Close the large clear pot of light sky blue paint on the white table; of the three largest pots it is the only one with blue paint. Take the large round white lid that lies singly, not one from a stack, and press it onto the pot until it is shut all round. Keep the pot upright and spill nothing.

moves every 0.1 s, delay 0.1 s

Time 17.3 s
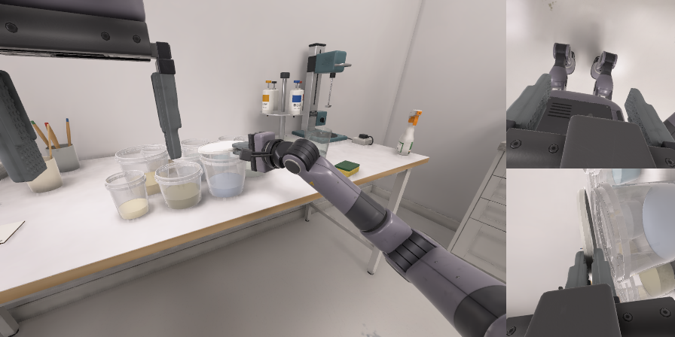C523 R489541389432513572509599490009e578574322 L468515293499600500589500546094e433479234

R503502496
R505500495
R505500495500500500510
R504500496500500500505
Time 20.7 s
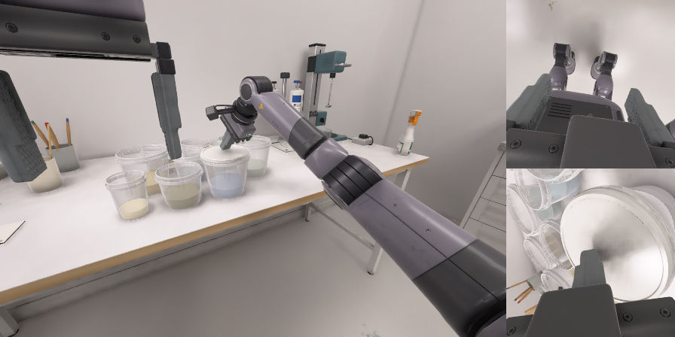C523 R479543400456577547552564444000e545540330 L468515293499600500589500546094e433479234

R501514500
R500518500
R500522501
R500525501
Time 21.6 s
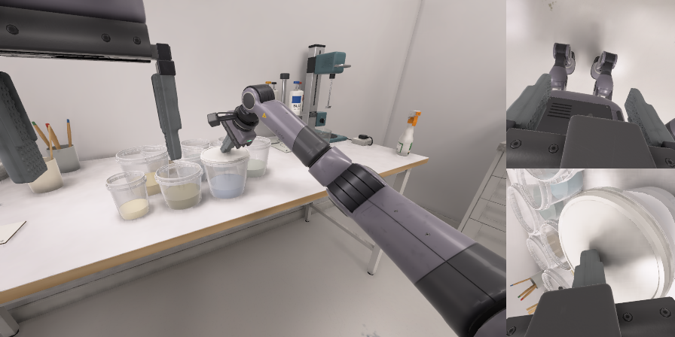C523 R479545400453573550550568447000e548544332 L468516294499600501589500546094e433479234

R500507501
R501489501
R503469499
R506452494499500499540
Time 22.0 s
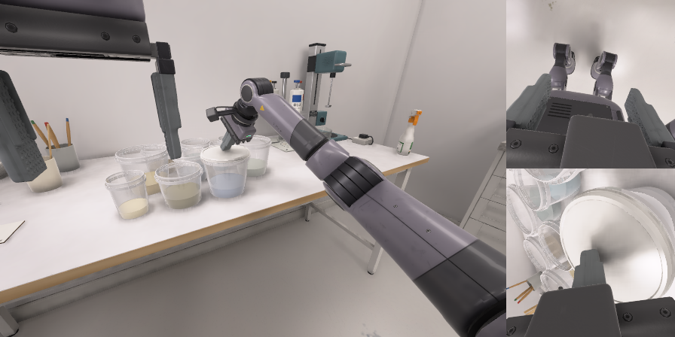C523 R479542400456576547552565444000e546540330 L468515293499600500589500546094e433479233

R513452485500500499540e499475496
R520460479500500500540
R522470478500501500540
R519479481500500500540
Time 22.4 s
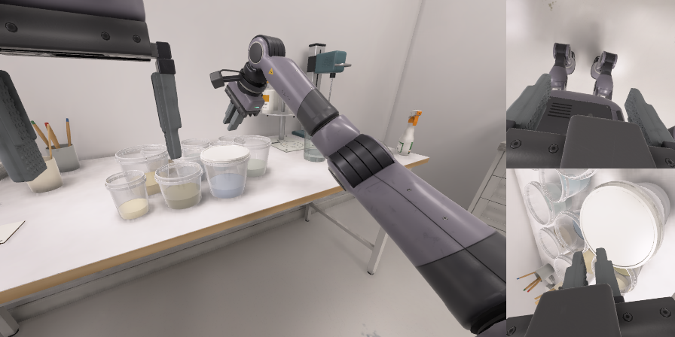C523 R485523393456576547553564444031e546530329 L468515293499600500589500546094e433479234

R510490488500500500540
R504498496499500500539
R500501500
hold
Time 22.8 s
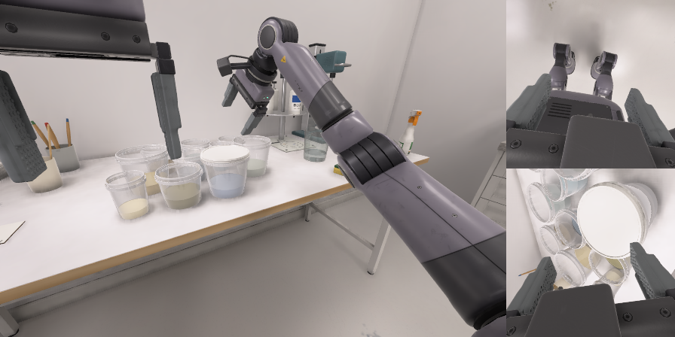C523 R489519389456577546553564444094e550529329 L468516293499600500589500546094e433479234

hold
hold
R500500500
hold
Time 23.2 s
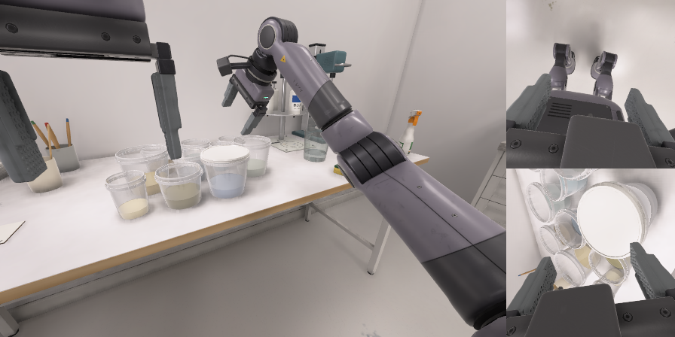C523 R489519389456577546553564444094e550529329 L468516293499600500589500546094e433479234

hold
hold
hold
hold
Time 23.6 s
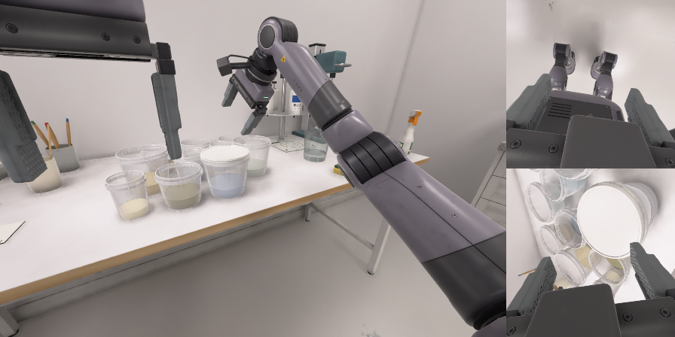C523 R489519389456577546553564444094e550529329 L468516293499600500589500546094e433479234

done
